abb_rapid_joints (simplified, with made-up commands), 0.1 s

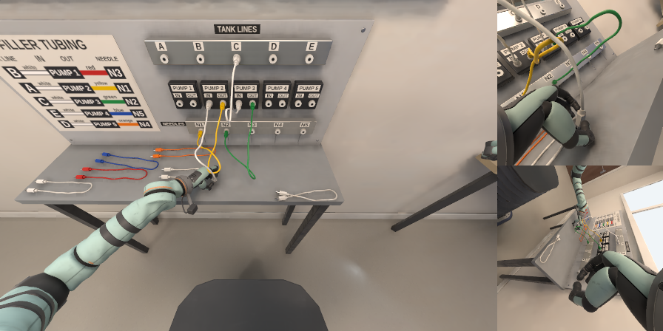R joints -5 75 55 113 151 -115 -24, 339 -444 1152, 45 -12 -88, 26 97 1, 0, tips 15 30 91, 16 48 92, 5 36 62. L joints 20 43 -29 116 40 -42 36, 488 122 874, 34 -37 -86, -78 40 -48, 12, tips 14 -22 91, 15 -57 92, 6 -37 62. Torso joints 250. Base. Head 0 43. Camera 135 -1 1372, 65 0 -76, 0 -100 0
T_ROB_R: MoveAbsJ [-4.8,75.3,55.1,112.6,151.2,-114.8,-23.7], v10, fine, tool0;
T_ROB_R: g_MoveTo 0.0;
T_ROB_R: Set_thumb [14.8,30.1,90.6];
T_ROB_R: Set_index [15.7,48.0,91.7];
T_ROB_R: Set_middle [5.4,36.5,62.5];
T_ROB_L: MoveAbsJ [19.6,42.6,-29.5,116.4,39.9,-41.5,36.5], v10, fine, tool0;
T_ROB_L: g_MoveTo 11.9;
T_ROB_L: Set_thumb [14.5,-22.3,90.7];
T_ROB_L: Set_index [14.6,-56.7,91.8];
T_ROB_L: Set_middle [5.5,-36.9,62.2];
Set_torso [250.1];
Set_base [0.0,0.0,0.0];
Set_head [0.0,42.9];

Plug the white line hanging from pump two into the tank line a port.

T_ROB_R: g_MoveTo 0.5;
T_ROB_R: Set_thumb [14.7,30.2,90.6];
T_ROB_R: Set_index [15.7,48.2,91.8];
T_ROB_R: Set_middle [5.4,36.4,62.6];
T_ROB_L: MoveAbsJ [19.7,42.5,-29.4,116.5,39.8,-41.8,36.6], v10, fine, tool0;
T_ROB_L: g_MoveTo 9.1;
T_ROB_L: Set_thumb [14.5,-25.3,90.7];
T_ROB_L: Set_index [14.6,-53.7,91.8];
T_ROB_L: Set_middle [5.7,-36.7,62.1];
